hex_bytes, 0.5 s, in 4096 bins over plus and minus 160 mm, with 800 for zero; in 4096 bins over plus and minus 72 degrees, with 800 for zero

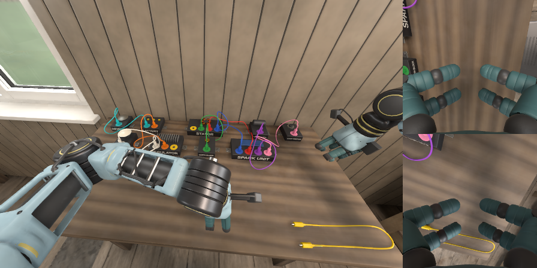R 410 384 314, -5 98 17, 96 1 26, 22, tips 19 -19 109, 19 19 109, -19 19 109, -19 -20 109. L 52 414 179, 21 93 30, -8 33 -94, 22, tips 19 19 109, 19 -19 109, -19 -19 109, -19 19 109. Base. Camera 528, 0 68 74, 100 0 0

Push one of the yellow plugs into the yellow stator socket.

8087ED7F9800800800CEB8008008008008008008008008008008008007EC7FE7FD8008057FECDE8008008008008008008008008008008008007F25817F9
